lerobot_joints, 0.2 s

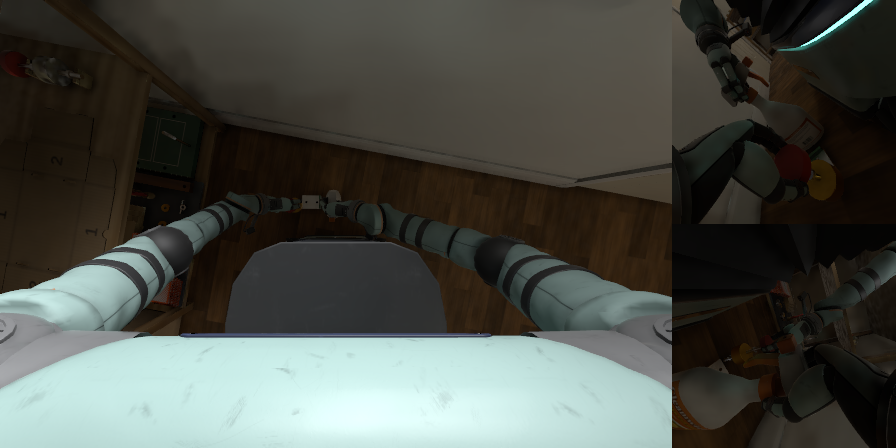R joints 35 19 -68 62 -107 -2 93, 344 11 233, 39 14 -91, -3 99 14, 24, tips 15 19 105, 14 58 105, 3 54 104. L joints 37 20 -55 29 -49 39 20, 338 161 160, 8 -10 -99, -12 99 -10, 44, tips 13 -11 104, 18 -68 105, 4 -68 105. Torso joints 23. Base. Head 0 62. Camera 285 1 1035, -1 0 -100, 0 -100 0
{"right_j1.pos": 35.2, "right_j2.pos": 19.1, "right_j3.pos": -68.4, "right_j4.pos": 62.4, "right_j5.pos": -106.5, "right_j6.pos": -2.0, "right_j7.pos": 92.6, "right_grip.pos": 30, "right_thumb_x.pos": 15.4, "right_thumb_y.pos": 19.2, "right_thumb_z.pos": 104.6, "right_index_x.pos": 14.4, "right_index_y.pos": 57.8, "right_index_z.pos": 105.4, "right_middle_x.pos": 3.0, "right_middle_y.pos": 53.8, "right_middle_z.pos": 104.2, "left_j1.pos": 37.1, "left_j2.pos": 20.1, "left_j3.pos": -55.3, "left_j4.pos": 29.1, "left_j5.pos": -48.8, "left_j6.pos": 38.8, "left_j7.pos": 20.3, "left_grip.pos": 54, "left_thumb_x.pos": 13.0, "left_thumb_y.pos": -11.2, "left_thumb_z.pos": 104.4, "left_index_x.pos": 17.5, "left_index_y.pos": -67.7, "left_index_z.pos": 105.4, "left_middle_x.pos": 3.5, "left_middle_y.pos": -67.5, "left_middle_z.pos": 105.1, "t1.pos": 23.1, "forward.pos": 0.0, "left.pos": 0.0, "turn_left.pos": 0.0, "pan.pos": 0.0, "tilt.pos": 62.0}

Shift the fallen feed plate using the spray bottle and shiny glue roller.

{"right_j1.pos": 33.6, "right_j2.pos": 19.0, "right_j3.pos": -66.9, "right_j4.pos": 63.3, "right_j5.pos": -104.1, "right_j6.pos": -1.2, "right_j7.pos": 87.7, "right_grip.pos": 11, "right_thumb_x.pos": 14.3, "right_thumb_y.pos": 52.0, "right_thumb_z.pos": 91.6, "right_index_x.pos": 16.7, "right_index_y.pos": 35.1, "right_index_z.pos": 97.3, "right_middle_x.pos": 3.5, "right_middle_y.pos": 46.4, "right_middle_z.pos": 100.6, "left_j1.pos": 36.0, "left_j2.pos": 21.0, "left_j3.pos": -54.9, "left_j4.pos": 31.4, "left_j5.pos": -49.6, "left_j6.pos": 37.8, "left_j7.pos": 21.3, "left_grip.pos": 35, "left_thumb_x.pos": 15.5, "left_thumb_y.pos": -49.2, "left_thumb_z.pos": 92.4, "left_index_x.pos": 16.6, "left_index_y.pos": -44.4, "left_index_z.pos": 100.3, "left_middle_x.pos": 5.1, "left_middle_y.pos": -53.3, "left_middle_z.pos": 101.0, "t1.pos": 23.4, "forward.pos": 0.1, "left.pos": 0.0, "turn_left.pos": 0.0, "pan.pos": 0.0, "tilt.pos": 62.0}
